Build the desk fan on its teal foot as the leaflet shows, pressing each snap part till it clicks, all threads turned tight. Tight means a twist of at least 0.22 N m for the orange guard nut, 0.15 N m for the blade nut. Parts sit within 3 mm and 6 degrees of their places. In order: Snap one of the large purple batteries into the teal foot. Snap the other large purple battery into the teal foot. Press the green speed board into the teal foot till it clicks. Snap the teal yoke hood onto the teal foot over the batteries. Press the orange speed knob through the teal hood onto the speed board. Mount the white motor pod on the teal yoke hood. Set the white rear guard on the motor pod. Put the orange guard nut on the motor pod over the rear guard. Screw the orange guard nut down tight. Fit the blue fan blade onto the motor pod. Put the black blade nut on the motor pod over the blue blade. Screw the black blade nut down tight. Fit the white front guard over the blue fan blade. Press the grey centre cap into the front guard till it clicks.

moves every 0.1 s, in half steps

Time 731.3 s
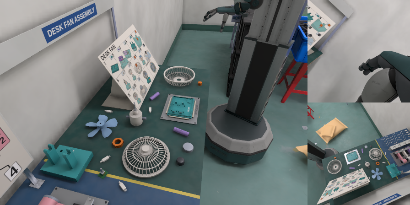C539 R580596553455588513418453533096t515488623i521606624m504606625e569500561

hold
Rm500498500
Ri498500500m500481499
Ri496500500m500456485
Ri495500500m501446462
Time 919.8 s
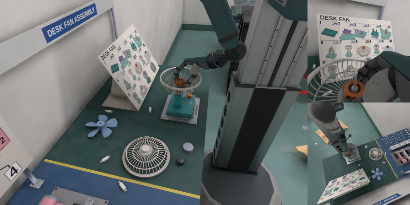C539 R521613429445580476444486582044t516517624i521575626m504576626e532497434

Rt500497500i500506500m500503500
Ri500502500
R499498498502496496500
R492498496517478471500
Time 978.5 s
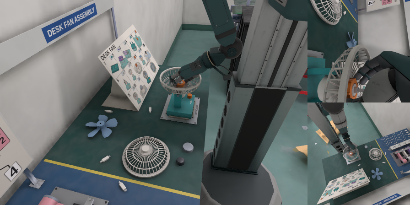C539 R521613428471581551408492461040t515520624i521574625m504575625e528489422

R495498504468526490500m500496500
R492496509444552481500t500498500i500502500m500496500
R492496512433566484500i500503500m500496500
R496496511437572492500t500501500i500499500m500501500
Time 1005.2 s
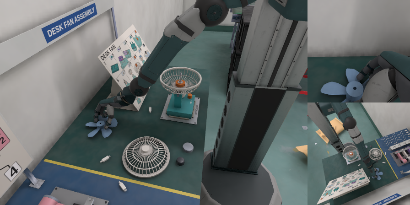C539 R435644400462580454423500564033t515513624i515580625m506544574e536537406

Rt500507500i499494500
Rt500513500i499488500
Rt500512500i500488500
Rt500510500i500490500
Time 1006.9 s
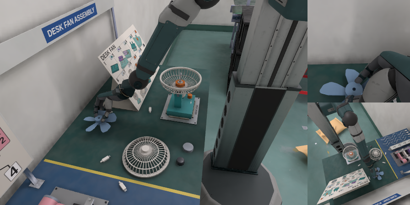C539 R435636400462580455423500564016t515525624i515568625m507544564e531525406

R506498501
R525482503m500501499
R548462505500502500500
R569448506
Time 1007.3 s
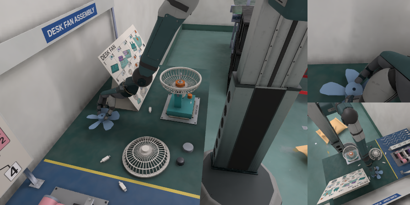C539 R440632401461580455424499565016t515525624i515568625m506545563e528516407

R583438505500502500500
R589434505
R589434505499502498500
R588436504499502498500
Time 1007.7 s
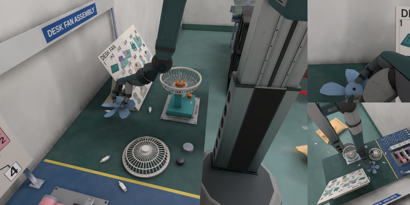C539 R459619403460580456425499566016t515525624i515568625m506545563e526494409

R588436504499502498500
R588436504499502498500
R589434505500502500500
R590436507500504500500
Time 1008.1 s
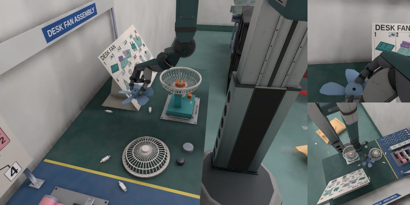C539 R478605405459580457426499568016t515525624i515568625m506545563e529477410

R591442511499506498500
R593450523499508498500
R595458534500512500500
R592470547500516500500
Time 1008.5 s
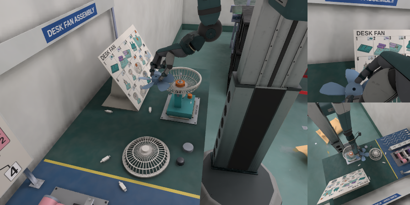C539 R498593411457580459431500572016t515525624i515568625m506545563e533465415

R588484558500520500500
R584494563498524501500
R577502564500524500500
R560510552500520500500
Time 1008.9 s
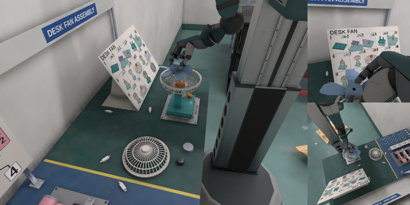C539 R516591424450580466444500583016t515525624i515568625m506545563e535467428

R540514537500514500500
R521512519500508500500
hold
hold
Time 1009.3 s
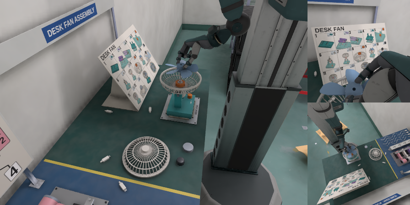C539 R521593429448580470449500586016t515525624i515568625m506545563e536471433

hold
hold
hold
R501500502
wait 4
R500504500
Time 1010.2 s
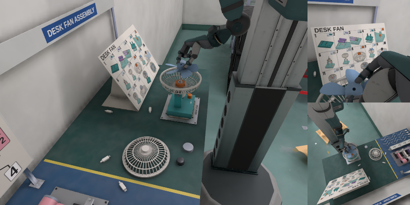C539 R521593430448580470450500586016t515525624i515568625m506545563e536471434

R500508500501500502500
R500510500
R500512500
R500512500
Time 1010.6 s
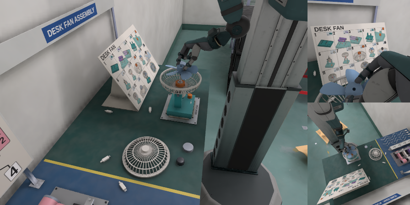C539 R521595430448580470449499586016t515525624i515568625m506545563e535474434

R500510500
R500510500
R500510500
R500506500
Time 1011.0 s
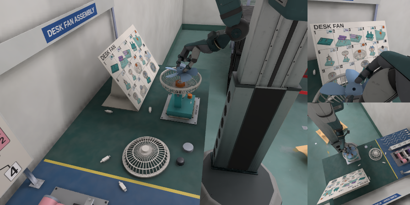C539 R521598430448580470449499586016t515525624i515568625m506545563e534476434

R500502500
hold
hold
R500504500
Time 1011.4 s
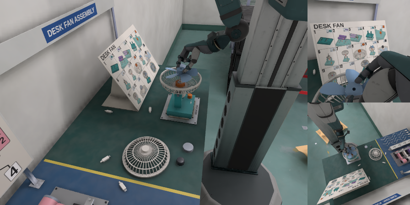C539 R521598430448580470449499586016t515525624i515568625m506545563e534477434

R500508500502500499500
R500510500
R500514500
R500516500500500500500
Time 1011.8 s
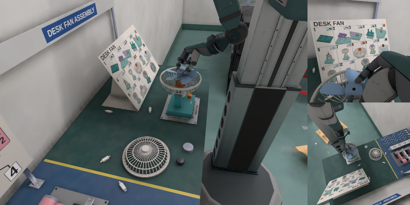C539 R521601430448580470449499586016t516525624i515568625m506545563e534479434

R500516500
R500514500
R500512500
R500510500
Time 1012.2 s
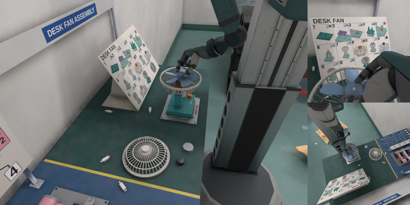C539 R521604430448580470449499586016t515525624i515568625m506545563e533482434

R500510500
R501510502
R501510502
R500506500
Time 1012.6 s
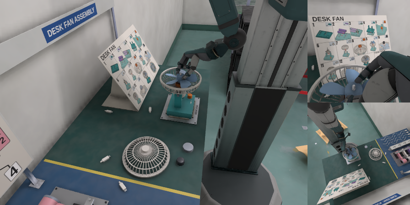C539 R521606430448580470449499586016t516525624i515568625m506545563e533485435

hold
R500500500
R500498500
R500498500
R500498500
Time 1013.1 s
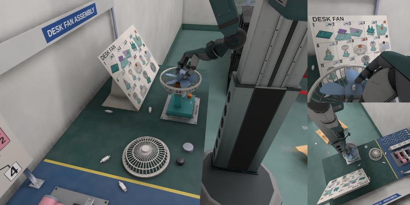C539 R521605430448580470449499586016t516525624i515568625m506545563e533484435

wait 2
Rt501508498i501492498
Rt500503500i500497500
Rt500499500i500501500
Rt500497500i500503500
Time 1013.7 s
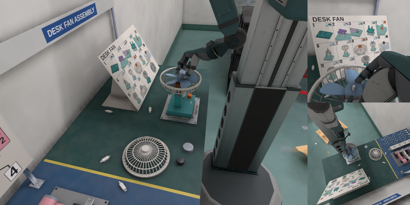C539 R521605430448580470449499586018t516523625i515569626m506545563e533484435

Rt500495500i500505500
Rt500491500i500510500m500499505
Rt500494500i500507500m500499506
Rm500500506
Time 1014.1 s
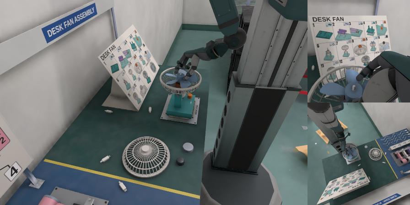C539 R521605430448580470449499586030t516516625i515578626m506544568e533484435

Rm500500506
Rm500500505
hold
Rm500500502
R500498500
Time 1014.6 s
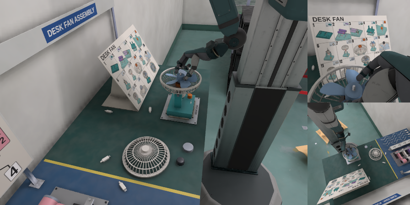C539 R521605430448580470449499586030t516516624i515578626m506544573e533484435

R500486500
R500472500
R500464500
R500464500
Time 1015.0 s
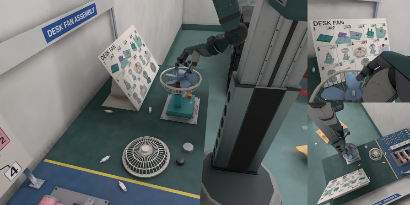C539 R521600430448580470449499586030t516516624i515578626m506544574e534479434

R500476500
hold
hold
hold
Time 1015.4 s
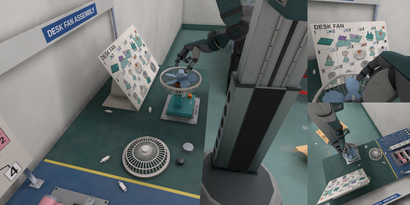C539 R521597430448580470449499586030t516516624i515578626m506544574e534475434

R487500472509484498500t499501500i500499500
R478502444517468499500
R470504424523458500500t500501500
R464504414526452500500
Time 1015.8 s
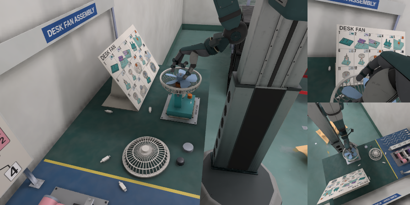C539 R516598418456585470430489570029t515516624i515577626m506544574e531476425

R463504409527450501500
R466502407528450503500
R464504405527452504500
R463504404528452506500
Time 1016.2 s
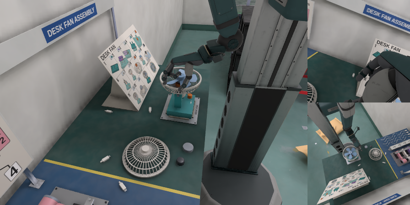C539 R509599398464590474410475537029t515517624i515577626m506544574e529476407

R464504401529452507500
R464504398528452509500
R470512396529452507500
R477522398531454506500
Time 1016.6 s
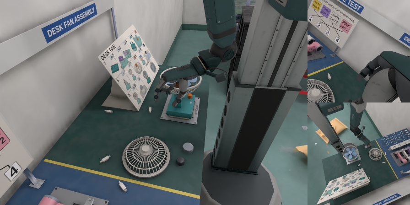C539 R502601377467593483406466496029t515517624i515577626m506544574e530476390

R493540405530456499500
R510558414531458490500
R528572433529464485500
R538580449525468480500
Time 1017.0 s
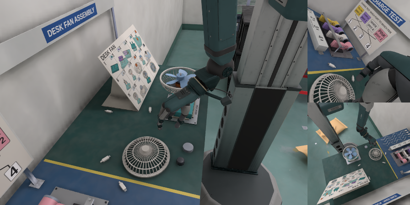C539 R506615362477597496410477462029t515517624i515577626m506544574e532481376

R543584458525470477500
R543580460524472478500
R536564468519476482500
R528546477513482487500
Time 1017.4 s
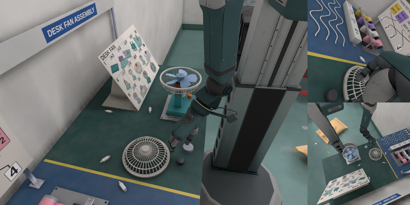C539 R514631356491599509418497443029t515517624i515577626m506544574e534491368

R516524487507490492500
hold
hold
hold
R500500497
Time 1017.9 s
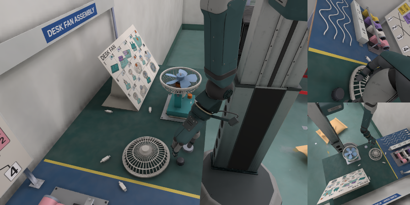C539 R516633355493599511419500441029t515517624i515577626m506544574e535492366

hold
R500510500
R498528501
R498544501
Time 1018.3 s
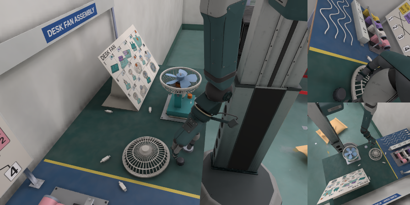C539 R516636355493599510419500441029t515517624i515577626m506544574e535495366

R500550500
R501546502
R501538502
R500526500
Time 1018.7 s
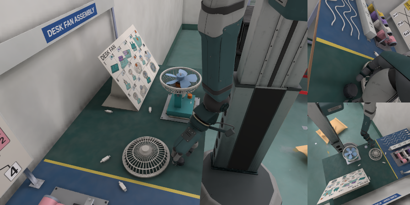C539 R516646355493599511419500441029t515517624i515577626m506544574e535505366

hold
hold
hold
Rt500512500i500487500
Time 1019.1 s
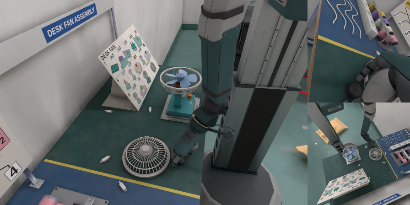C539 R516647355493599510419500441028t515517624i515577626m506544574e535506366

hold
Rt500512500i501487500
Rt500504500
Rt500501499i500496499
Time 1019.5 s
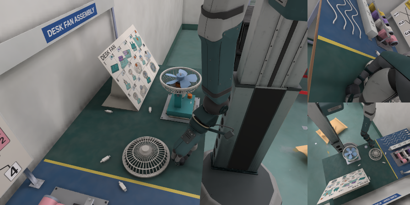C539 R516647355492599510419500441012t515527625i515565627m507544574e535506366

Rt500505498i500493497m500500499
Rt501510497i501490496m500500497
Rt501511497i502490497
Rt501511497m500500497
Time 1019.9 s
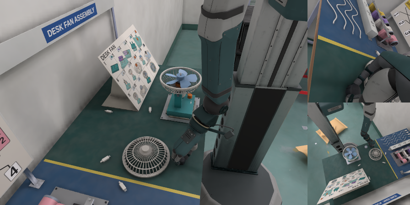C539 R516647355493599510419500441011t515527624i515563625m507544572e535506366

Rm500500497
R500492500m500500497
R500478500m500500497
R498466501
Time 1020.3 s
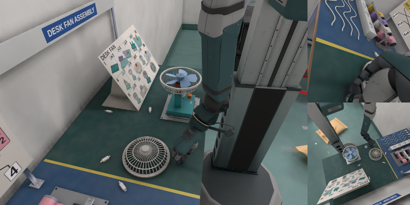C539 R516644355492599510419500441011t515528624i516564625m507544568e535504366

R500458503500502500500m500500497
R498466501
R500484500500500500500m500500497
hold
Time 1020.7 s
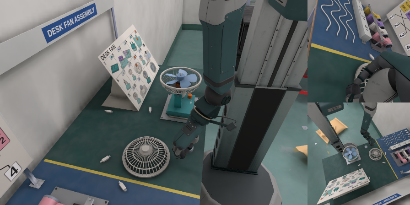C539 R516638355493599510419500442011t515528624i516564625m507544564e535498366

hold
Rm500501498
hold
R493486503500502500500
R482462512500506500500
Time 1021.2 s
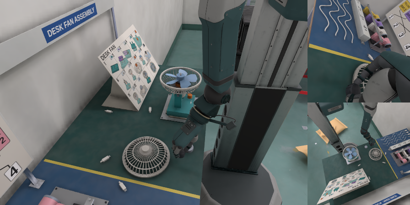C539 R514636355493599510418500443012t516528624i516564625m507545562e535497367

R471438521500508500500
R463422527500510500500
R460414530500510500500
R459410536500512500500
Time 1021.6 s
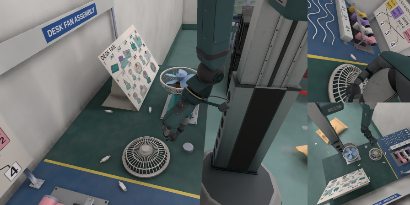C539 R507619361493599511414499449012t516528624i516564625m507545562e534481373

R464414545500514500500
R473420558502516499500
R487432573502518499500
R501448587500520500500
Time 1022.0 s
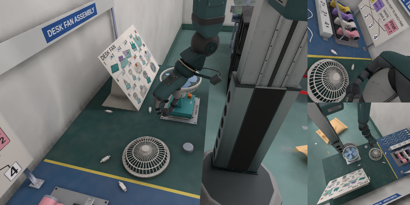C539 R502603374495599511408500460012t516528624i516564625m507545562e536464383

R516466595500522500500
R528480601502524499500
R533488602502524499500
R535492600500526500500
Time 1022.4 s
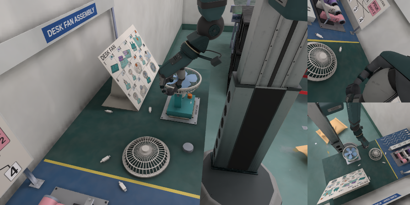C539 R508598395497599512403500477012t516528624i516564625m507545562e536458397

R536494602501526502500
R536494602503528500500
R536494602502528499500
R534494599502528499500
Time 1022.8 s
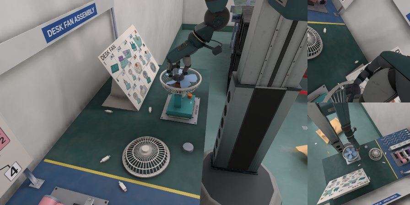C539 R515597416500599512400500498012t516528624i516564625m507545562e536457413

R529494587500526500500
R525494570500520500500
R516496546502514499500
R508500522
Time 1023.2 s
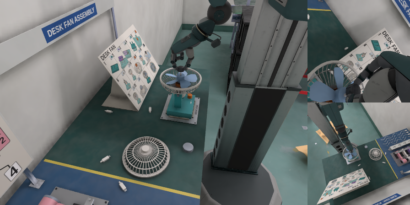C539 R520596428502599512401500511012t516528624i516564625m507545562e539456424

hold
hold
hold
R501502502501500502500
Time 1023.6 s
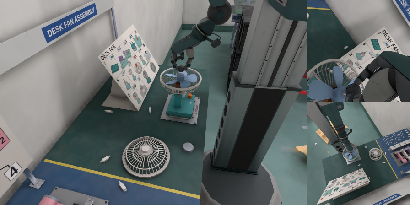C539 R520596428502599513401500511012t516528624i516564625m507545562e539456425

R501506502
R501512502t502510498
R500514500
R500516500
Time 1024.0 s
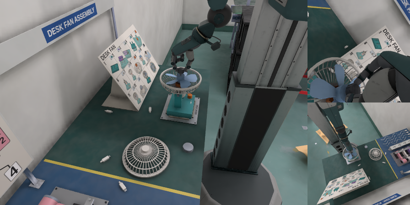C539 R520599429501599513401500511012t516528624i516564625m507545562e538458425

R500516500
R500510500
R502506499
hold
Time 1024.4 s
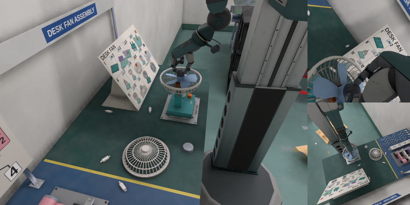C539 R520601428501599513401500511011t517528624i516564625m507545562e537461426

hold
Rt500507499i501492498
Rt500502499i500497499
Rt500499500i500501500
Rt500497500i500503500
Rt500495500i500505500
Rt499494500i500506500m500499505
Rt499497500m500498507
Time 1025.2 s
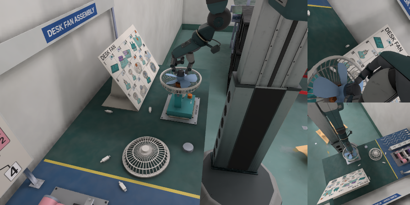C539 R520601428501599513401500511019t517523624i516570626m507545563e537461426

Rt499499500i500502500m500499508
R500500503498502501500m499500506
R501500504487522503500m499500505
R503500507475538505500
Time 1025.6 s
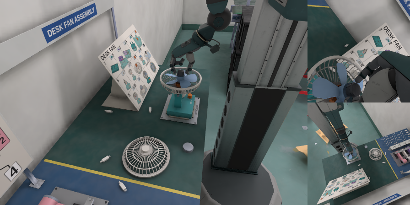C539 R520601429501600509402499518021t516522624i516572626m506543572e537461426

R502500506481530505500
hold
hold
hold
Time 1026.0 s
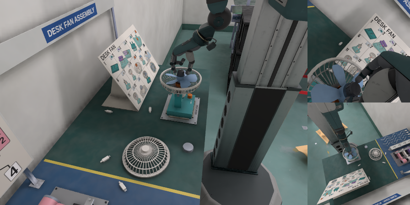C539 R520601429499600500405499530021t516522624i516572626m506543574e537461428

Rt499504500i499495500
hold
Rt500504500i500494500
Rt500504500i500494499
